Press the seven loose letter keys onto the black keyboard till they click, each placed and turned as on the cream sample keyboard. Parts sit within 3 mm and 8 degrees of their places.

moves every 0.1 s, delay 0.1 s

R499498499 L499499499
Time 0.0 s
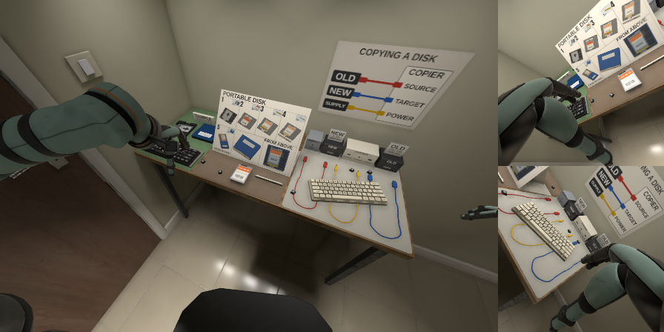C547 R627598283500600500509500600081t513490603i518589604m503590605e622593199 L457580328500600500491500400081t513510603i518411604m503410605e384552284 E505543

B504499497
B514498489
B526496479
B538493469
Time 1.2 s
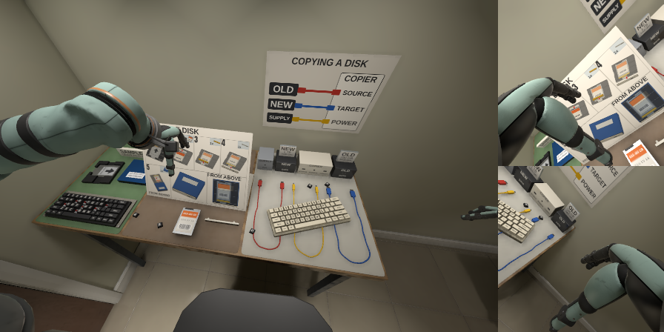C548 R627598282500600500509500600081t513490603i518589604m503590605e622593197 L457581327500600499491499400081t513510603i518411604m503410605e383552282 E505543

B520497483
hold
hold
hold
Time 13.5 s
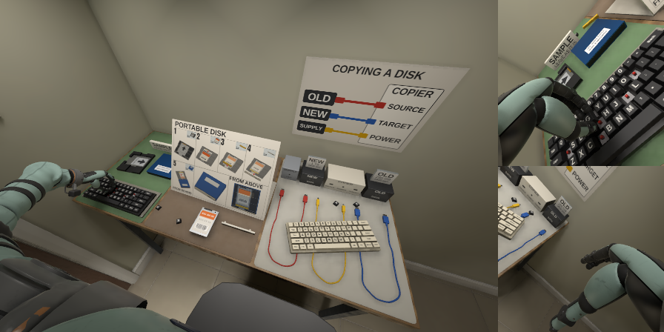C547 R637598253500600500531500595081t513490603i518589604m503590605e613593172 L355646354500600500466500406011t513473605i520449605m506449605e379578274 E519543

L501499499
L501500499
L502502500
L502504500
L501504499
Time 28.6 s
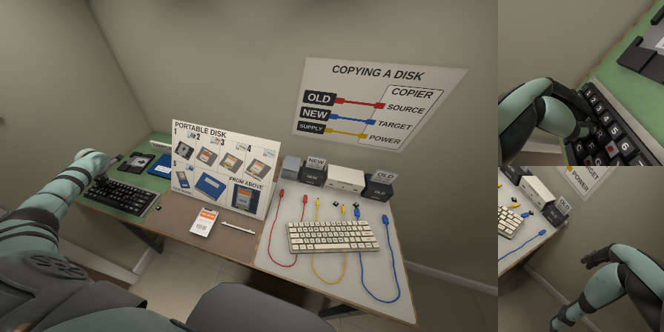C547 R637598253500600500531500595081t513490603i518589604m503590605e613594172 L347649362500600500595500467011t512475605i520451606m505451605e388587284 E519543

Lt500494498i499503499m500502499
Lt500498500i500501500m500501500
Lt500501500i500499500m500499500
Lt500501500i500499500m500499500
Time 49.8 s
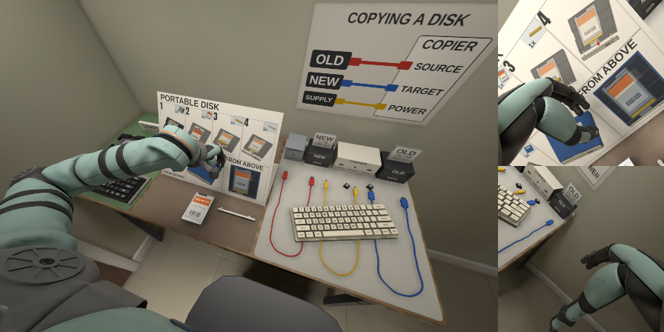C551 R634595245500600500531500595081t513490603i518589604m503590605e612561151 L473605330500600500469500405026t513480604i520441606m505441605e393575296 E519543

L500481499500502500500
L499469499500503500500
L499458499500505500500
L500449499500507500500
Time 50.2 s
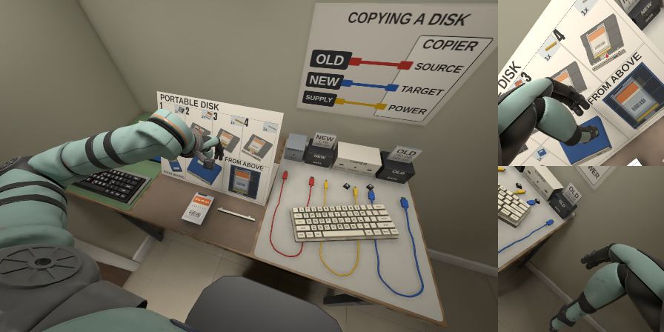C551 R634595245500600500531500595081t513490603i518589604m503590605e612561151 L473592330500600500464500407026t513480604i520441606m505441605e392565298 E519543

L504444500500509499500e504468509
L516447500500509499500e516474518
L530457501500509500500e532482529
L545475501500509500500e544493534
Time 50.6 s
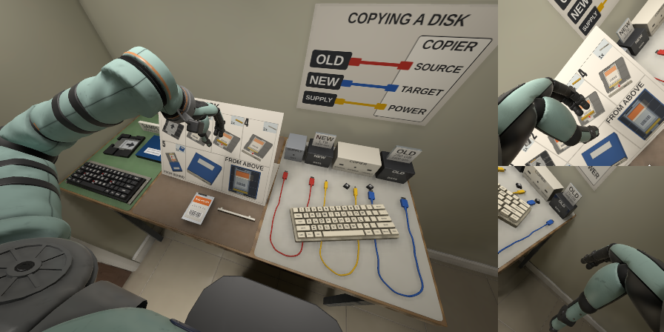C551 R634595245500600500531500595081t513490603i518589604m503590605e612561151 L480570330500600500452500412026t513480604i520441606m505441605e399553307 E519543

L556490501500509500500e553500534
L559496501500508499500e558504529
L559499500500508499500e558508523
L559499500501509499500e558509517
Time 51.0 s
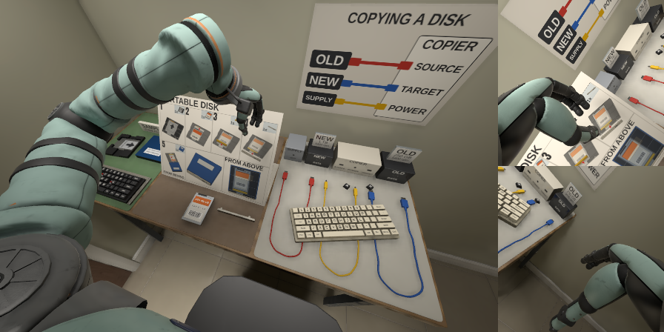C551 R634595245500600500531500595081t513490603i518589604m503590605e611561151 L506568331499600499441499420026t513480604i520441606m505441605e424553319 E519543

L559499501501509499500e558510512
L559500501500509498500e557510506
L559500501501509498500e555509501
L558500501501508499500e555507496
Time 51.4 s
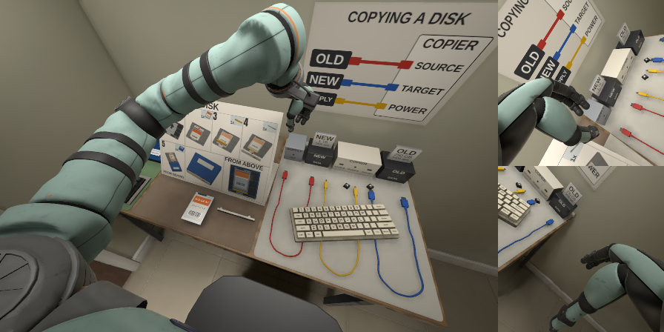C551 R634595244500600500531500595081t513490603i518589604m503590605e611561151 L533567331499600499430499429026t513480604i520441606m505441605e450555323 E519543

L558500500501507498500
L558500501501505498500
L558501501501503499500
L558502501
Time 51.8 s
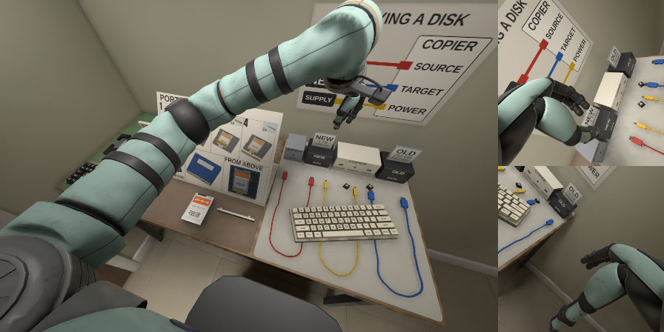C551 R633595245500600500531500595081t513490603i518589604m503590605e611561151 L559568332498600499424498435026t513480604i520441606m505441605e474554317 E519543

L554509501
L542527501
L528543501
L512554502
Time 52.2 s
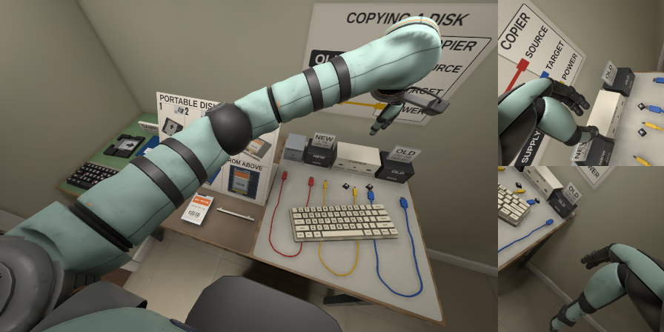C551 R633596245500600500531500595081t513490603i518589604m503590605e611561151 L578576332498600499424498435026t513480604i520441606m505441605e488553310 E519543

L501559501
L498560500
L499559500
L499558499
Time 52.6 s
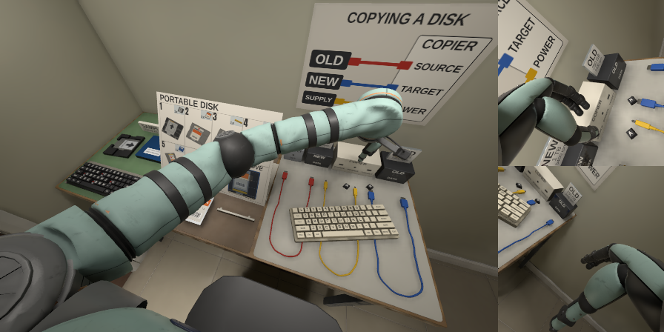C551 R633595245500600500531500595081t513490603i518589604m503590605e611561151 L580605333499600500424499435026t513480604i520441606m505441605e489570306 E519543

L498553499
L498543499
L498533499
L498521499
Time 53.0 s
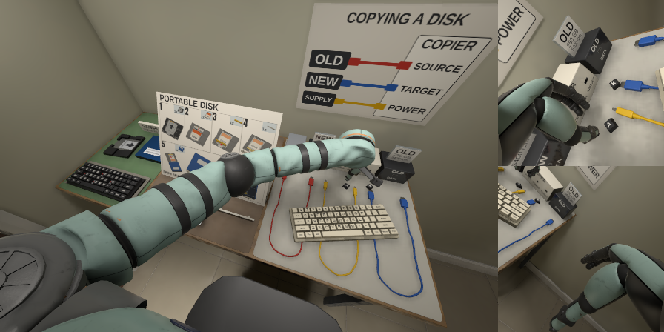C551 R633595245500600500531500595081t513490603i518589604m503590605e611561151 L580624333499600500424499435026t513480604i520441606m505441605e489577303 E519543

L498511499
L499503500
hold
L499498499
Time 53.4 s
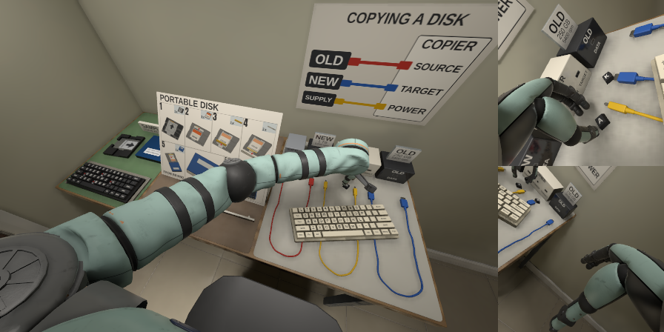C551 R633595245500600500531500595081t513490603i518589604m503590605e611561151 L580629333500600500424500435026t513480604i520441606m505441605e490580301 E519543

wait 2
L499500498t500499500i500502500m500501500
L499502497t500496500m500502500
L500505496t500492499i499504499m500504499e502499499
L500508496t500499500i500501500m500501500e503498499
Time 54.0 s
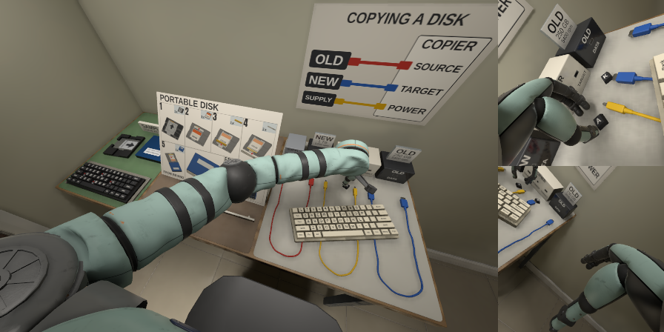C551 R633595245500600500531500595081t513490603i518589604m503590605e611561151 L580631332500600500424500435022t513478604i520443606m505443605e490580301 E519543

L500508497t500502500e503498498
L499507498500501499500e503498498
L499505499e502498499
L499502499e503497500
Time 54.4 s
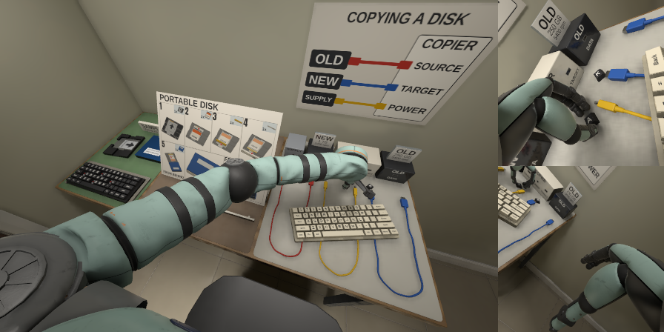C551 R633595245500600500531500595081t513490603i518589604m503590605e611561151 L581635331500600500424500435022t513478604i520443606m505443605e490579301 E519543

hold
hold
L498499500t500498500i500503500m500503500
Lt500496500i500506500m500505500
Lm500505500e503496500
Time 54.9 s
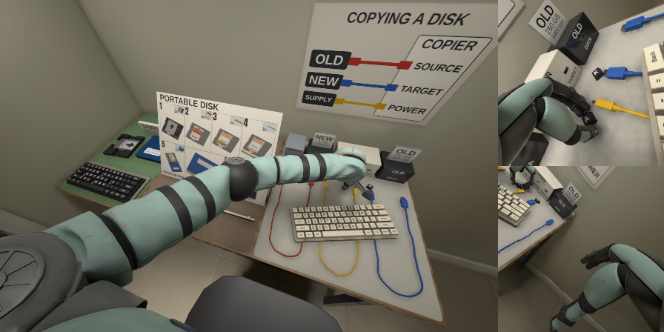C551 R633595245500600500531500595081t513490603i518589604m503590605e611561151 L581635331501600500424500435022t513478604i520444606m505444605e491579301 E519543

Lt500496500i499508499m500505500
L498499499500500501500t500496500i499508499m500505500
Lt500501500i500507499m500503500
Lt500498499i500502499m500501499
